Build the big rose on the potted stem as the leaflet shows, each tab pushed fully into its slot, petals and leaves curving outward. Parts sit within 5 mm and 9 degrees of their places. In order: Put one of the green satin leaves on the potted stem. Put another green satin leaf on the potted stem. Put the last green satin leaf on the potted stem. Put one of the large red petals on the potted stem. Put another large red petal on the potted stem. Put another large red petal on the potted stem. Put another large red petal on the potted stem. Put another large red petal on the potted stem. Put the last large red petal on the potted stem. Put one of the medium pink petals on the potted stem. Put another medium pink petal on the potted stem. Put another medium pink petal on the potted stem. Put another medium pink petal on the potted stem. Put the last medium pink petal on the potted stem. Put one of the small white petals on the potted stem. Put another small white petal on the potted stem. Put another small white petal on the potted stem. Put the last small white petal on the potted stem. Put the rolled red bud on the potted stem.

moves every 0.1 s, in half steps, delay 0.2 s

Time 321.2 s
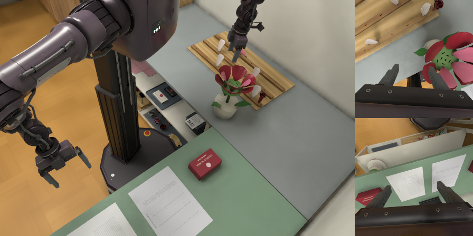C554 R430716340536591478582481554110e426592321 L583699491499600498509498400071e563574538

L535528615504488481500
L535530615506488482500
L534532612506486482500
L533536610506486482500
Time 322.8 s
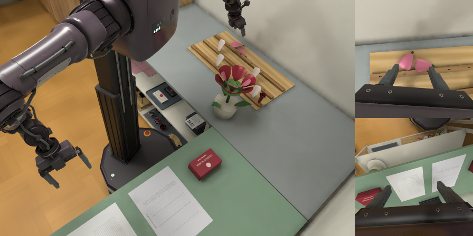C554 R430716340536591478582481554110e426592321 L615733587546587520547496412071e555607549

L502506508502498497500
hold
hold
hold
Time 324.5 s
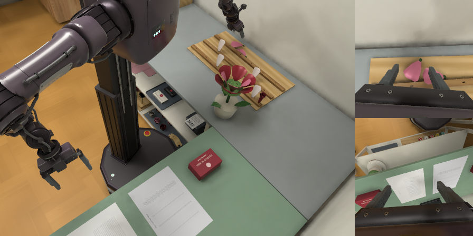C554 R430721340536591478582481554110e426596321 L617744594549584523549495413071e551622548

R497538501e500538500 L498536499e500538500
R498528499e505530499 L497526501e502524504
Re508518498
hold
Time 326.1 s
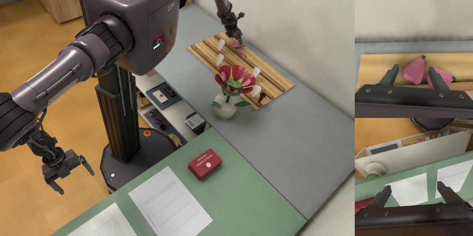C554 R430732340536591478582481554110e426607321 L618756594549584523550495414071e551635548

L503518502
L502514501
hold
hold
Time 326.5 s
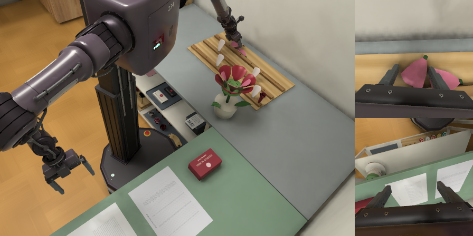C554 R430732340536591478582481554110e426607321 L620762595549584524549496413071e550644545

hold
L498498499500500500465
hold
hold
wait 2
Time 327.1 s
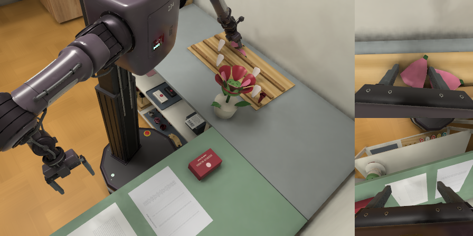C554 R430732340536591478582481554110e426607321 L620762595549584524549496413071e550646544

hold
L499496502
L503486502
L511474502
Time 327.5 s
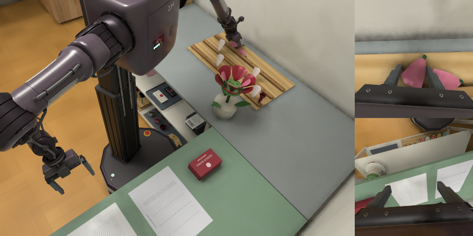C554 R430732340536591478582481554110e426607321 L620762595549584524549496413056e550646544

L515464502
L517462503
L511474502
hold
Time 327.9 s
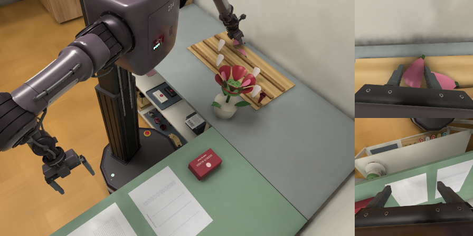C554 R430732340536591478582481554110e426607321 L622757596549584524549496413047e551641546

hold
L498498499
hold
L498494496499498502500
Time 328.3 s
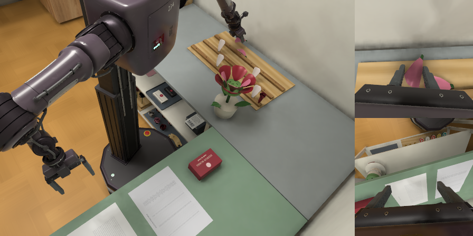C554 R430732340536591478582481554110e426607321 L624754596549584524549496413041e552638546

L489478475494492510500
L477462447489486519500
L465462417480480530505
L456470393474476540500
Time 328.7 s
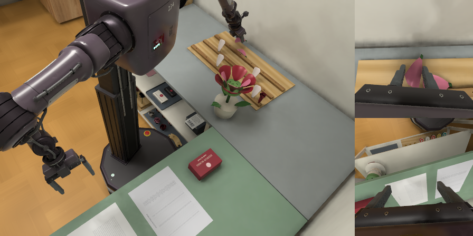C554 R430732340536591478582481554110e426607321 L623753594546586524552496415039e553634547

L453476382471472546500
L451480378471472546500
L451486378471472546500
L451490378470470547500
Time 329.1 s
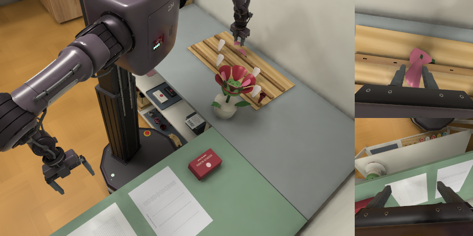C554 R430732340536591478582481554110e426607321 L614746572517598514567498426039e557619548

L450494376470470547500
L451496374470470547500
L451502374470472547505e537580445
L453508378472474544500e546566434
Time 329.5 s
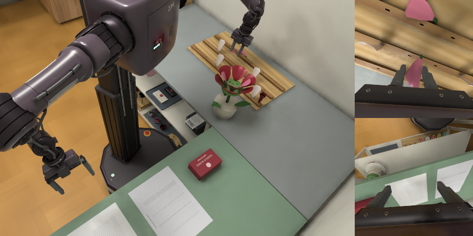C554 R430732340536591478582481554110e426607321 L604744546482598493581510442038e558628545

L468516405478480534500e545554431
L478524439487486522500e538544434
L489516471494492510500e523524460
L496504491
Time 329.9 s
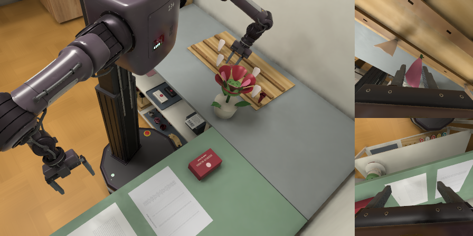C554 R430732340536591478582481554110e426607321 L594746522457585469585527454038e567643532

hold
hold
hold
hold
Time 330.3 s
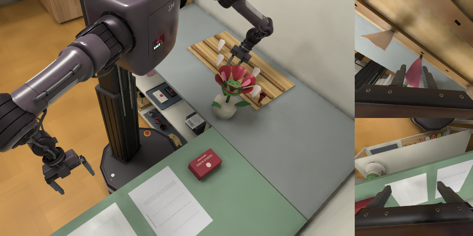C554 R430732340536591478582481554110e426607321 L593748518454582465585530456037e569646528

L497506501498500496500
L496512500495498493500
L496516500
L497516501e506504490
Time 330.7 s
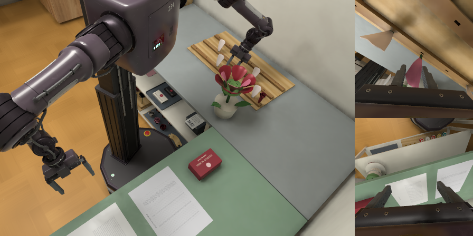C554 R430732340536591478582481554110e426607321 L593749518455582465585528456037e569646528

L498516499e511506485
L500514500e509508484
L500508500
hold
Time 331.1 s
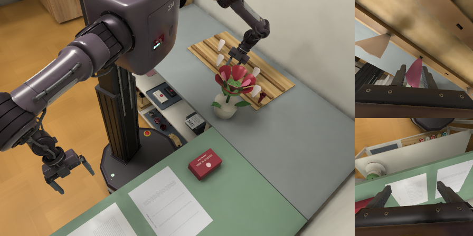C554 R430732340536591478582481554110e426607321 L593753518457582463586526457037e569647528

hold
hold
L497500501500500500490
L498500499500500500539
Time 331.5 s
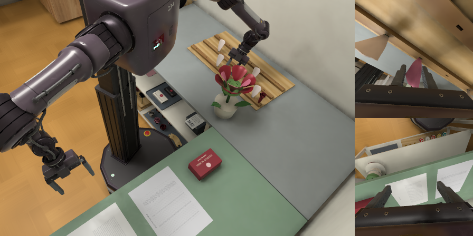C554 R430732340536591478582481554110e426607321 L593753517457582463586526457037e570647526

hold
hold
hold
hold
hold
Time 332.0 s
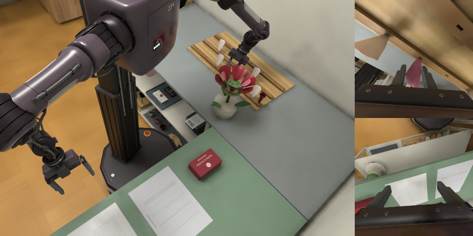C554 R430732340536591478582481554110e426607321 L593753517457582463586526457036e569647526

L497498501
hold
L499494502
L507482508e506484506
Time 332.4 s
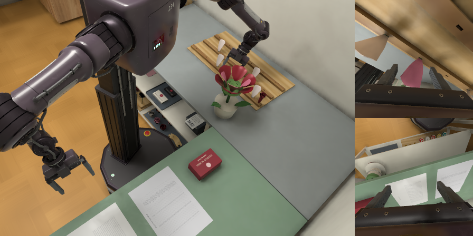C554 R430732340536591478582481554110e426607321 L593754517457582463586526457076e569647526

L512468516e505472512
L502468520500490493500e476460553
L491476520501480487460e446440584
L485482517501474482460e443418582
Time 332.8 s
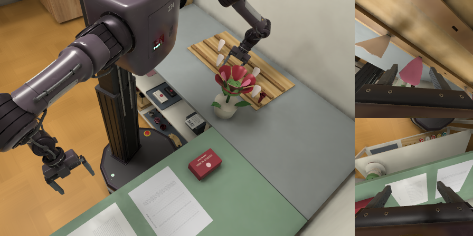C554 R430732340536591478582481554110e426607321 L595750519457582463586526457076e570644528

L483488506499472478460e453410565
L483490497499470478500
L485492494499468478460
L486492492498464476472
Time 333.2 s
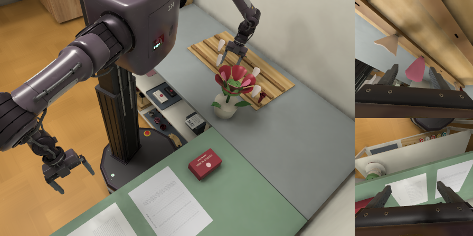C554 R430732340536591478582481554110e426607321 L592746523474587457595515473066e559627545

L485494494497462473500
L485494494497456470500
L486492492497450466500
L490492489497444461500
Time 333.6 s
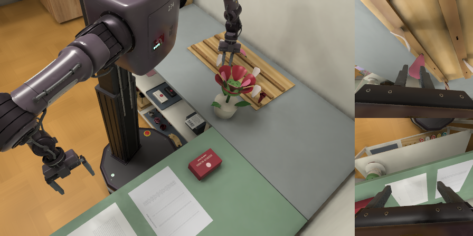C554 R430732340536591478582481554110e426607321 L589745521502588453600497498024e556612548

L496492486498442460500
L500492484498442460500
L504492481500442461500
L508496479500448465500
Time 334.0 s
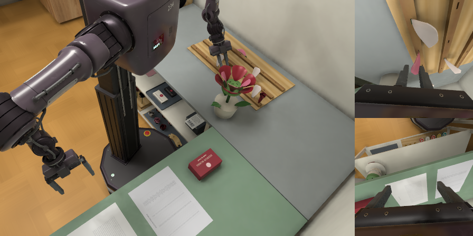C554 R430732340536591478582481554110e426607321 L587743518543581460588472538024e555612549

L513502478500460472500
L512504484499472481500
L507502492
hold
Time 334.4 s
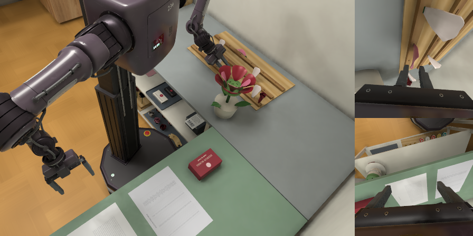C554 R430732340536591478582481554110e426607321 L589742513573566482558453566024e553627549

hold
hold
L511510497
L524520495
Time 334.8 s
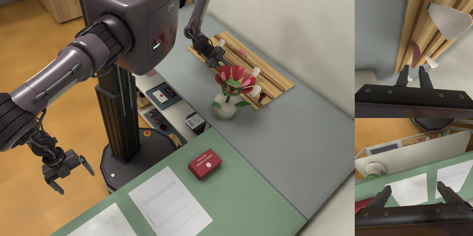C554 R430732340536591478582481554110e426607321 L590742512576563486553451570024e553631548

L526520495
L523516497
L515514497
L510510499
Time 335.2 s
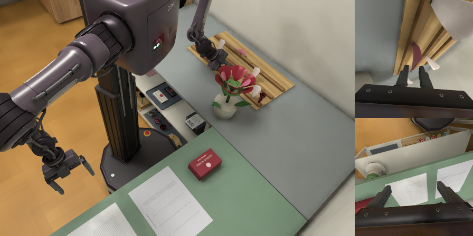C554 R430732340536591478582481554110e426607321 L595746511577563486553451570024e553633548

hold
hold
L499498502500498500476
hold
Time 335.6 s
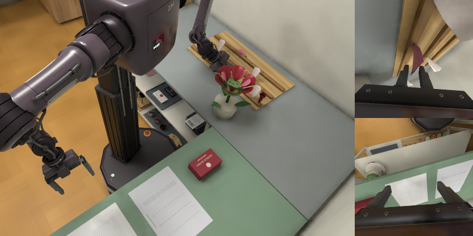C554 R430732340536591478582481554110e426607321 L597748511576563486553451570024e553635547

L500500500500500500500
hold
hold
hold
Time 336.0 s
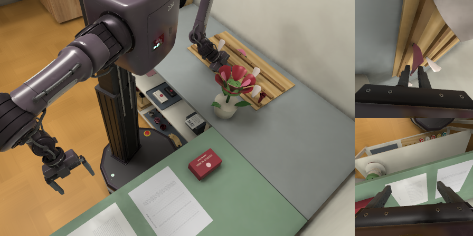C554 R430732340536591478582481554110e426607321 L597748511576563487552451570019e553635547

L497498501
L497486501
L498476499
L498468499
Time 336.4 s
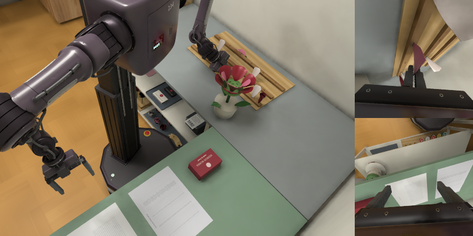C554 R430732340536591478582481554110e426607321 L597748511577563487552451570004e553635547

L497466501
L499478502
L500492500
hold
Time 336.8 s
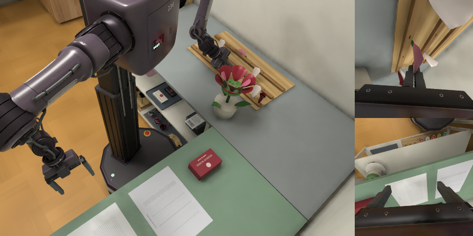C554 R430732340536591478582481554110e426607321 L597741511576563487552451570003e554629548

hold
hold
hold
L497468498500504500500
L497432494500510500500
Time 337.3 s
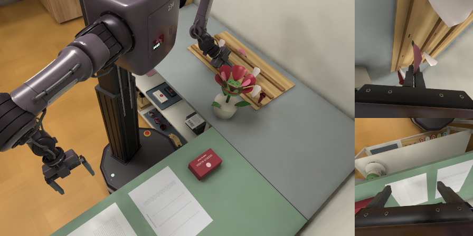C554 R430732340536591478582481554110e426607321 L597741511576563486552451570002e554628548

L495410481501522498500
L491398467500536496500
L486398457500550496500
L481404449502558497500
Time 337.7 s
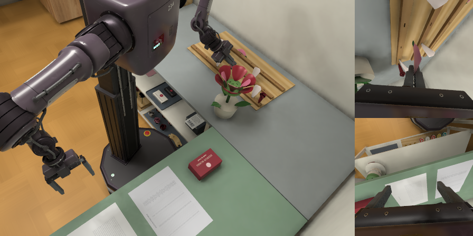C554 R430732340536591478582481554110e426607321 L596728508575563480558451565002e555616549

L480414447502562497500
L480426447502564497500
L479434448502564497500
L476440449503564499500
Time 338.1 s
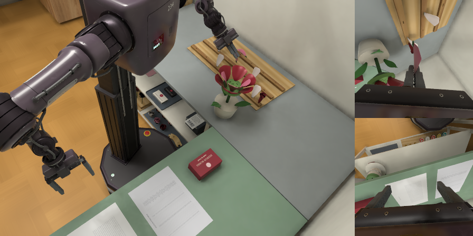C554 R430732340536591478582481554110e426607321 L593707498563562452578448535002e555592545

L475444451504564500500
L474448453504564500500
L473450454505564503500
L472452456506564506500
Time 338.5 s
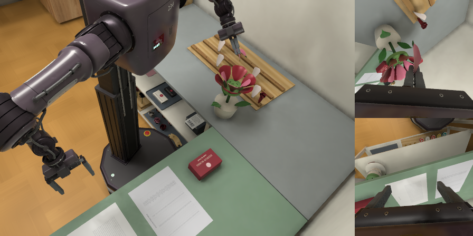C554 R430732340536591478582481554110e426607321 L588693486534563430584447494002e554575536

L471454458506564506500
L473456459507562508500e497470466
L473458459509560512500e488480484
L474460462511556513500e492492493
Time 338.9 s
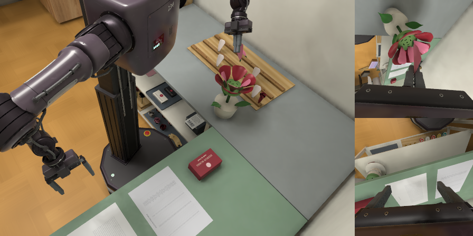C554 R430732340536591478582481554110e426607321 L582683476496566425572450452002e554564525

L478466471509546512500e503498495
L484474479506532510500e510502494
L492486490503516506500e509504496
L497496498501506503500e505502499
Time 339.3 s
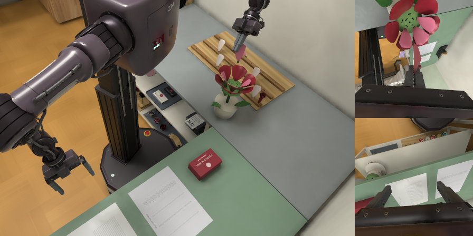C554 R430732340536591478582481554110e426607321 L576674467461569440550461423002e553561522

Le502502501
hold
hold
hold
